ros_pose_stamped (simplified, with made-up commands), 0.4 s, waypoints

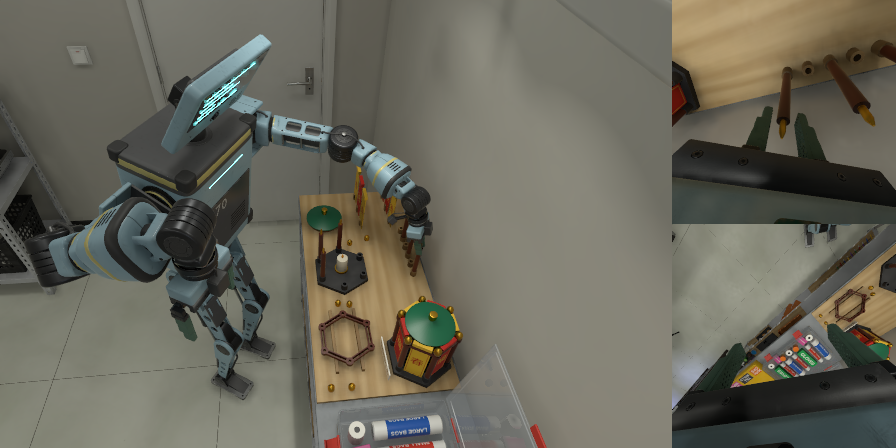R 379 -453 592, 0 0 -100, 0 100 0, 110. L 669 254 162, 26 0 -97, 1 100 0, 31. Base. Camera 733 -779 1273, -24 65 -72, 92 39 4
right_pose: {position: {x: 0.3787, y: -0.4529, z: 0.5922}, orientation: {x: -0.001, y: -1.000, z: 0.000, w: 0.001}}
right_gripper: {position: 0.1100}
left_pose: {position: {x: 0.6689, y: 0.2536, z: 0.1623}, orientation: {x: 0.003, y: 0.992, z: 0.001, w: 0.129}}
left_gripper: {position: 0.0308}
base: {forward: 0.0000, left: 0.0000, turn_left: 0.000}

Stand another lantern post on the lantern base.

right_pose: {position: {x: 0.3785, y: -0.4529, z: 0.5924}, orientation: {x: -0.001, y: -1.000, z: 0.000, w: 0.001}}
left_pose: {position: {x: 0.6691, y: 0.2535, z: 0.1480}, orientation: {x: 0.004, y: 0.992, z: 0.001, w: 0.130}}
base: {forward: -0.0001, left: 0.0000, turn_left: 0.000}
